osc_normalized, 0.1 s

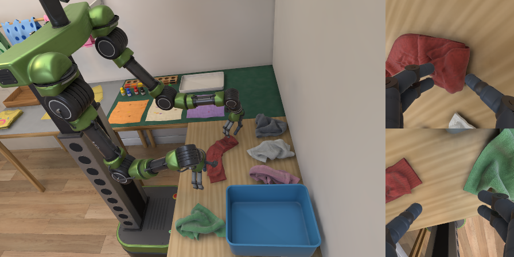R 474 -225 162, 0 0 -100, -18 -98 0, 78, tips 0 -48 146, 12 47 147, -12 47 147. L 601 145 60, -30 -25 -92, 71 59 -39, 42, tips 0 30 145, 12 -29 146, -12 -29 146. Base. Camera 651 -893 1062, -18 73 -66, 98 9 -17

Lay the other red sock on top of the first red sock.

[0.000, 0.000, 0.000, 0.000, 0.000, 0.000, -0.23, 0.000, 0.000, 0.000, 0.000, 0.000, 0.000, 0.000, 0.000, 0.000, 0.002, 0.001, -0.019, -0.007, 0.012, -0.001, 0.34, 0.000, 0.000, 0.000, 0.000, 0.000, 0.000, 0.000, 0.000, 0.000, 0.000, 0.000, 0.000]
